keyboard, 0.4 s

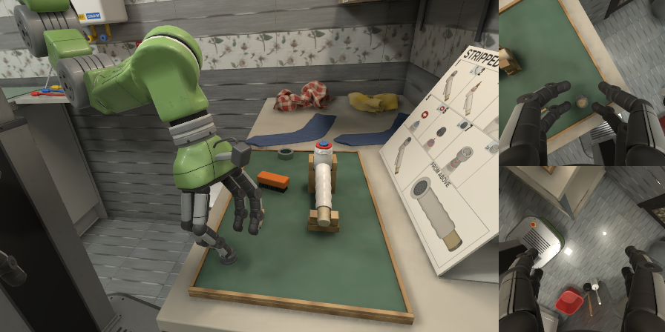R -249 223 135, 13 99 1, 45 -4 -89, 126, tips 18 -74 147, 18 74 147, -18 74 147, -18 -74 147. L -46 288 326, 25 94 -22, -68 1 -74, 40, tips 18 32 146, 18 -25 146, -18 -25 146, -18 24 146. Base. Camera 360, -3 47 88, 100 7 0

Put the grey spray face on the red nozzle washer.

L> a2 f9 s1 x3 thumb 0 -2 -1
